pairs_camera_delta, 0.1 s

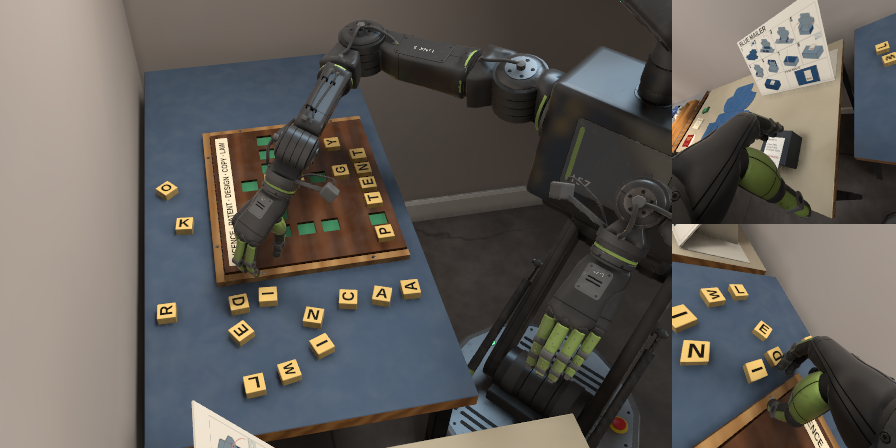R -132 66 1266, 0 70 71, -70 51 -50, 42, tips 15 18 124, 24 75 125, 7 76 125, -10 40 66, -21 39 60. L 310 159 963, -1 71 71, 67 -52 53, 96, tips 15 12 123, 21 -106 124, 4 -106 125, -13 -107 122, -28 -104 102. Base. Camera 1016, 0 -70 -71

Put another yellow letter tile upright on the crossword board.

R: position x=+45 y=+38 z=-31 rotation rx=-0.2 ry=-12.6 rz=-12.9 grip=+1 thumb thumb_x=+0 thumb_y=+1 thumb_z=+0 index index_x=+0 index_y=+0 index_z=+0 middle middle_x=+0 middle_y=+0 middle_z=+0 ring ring_x=+0 ring_y=+0 ring_z=-1 little little_x=+0 little_y=+0 little_z=+0 | L: position x=+0 y=+0 z=+0
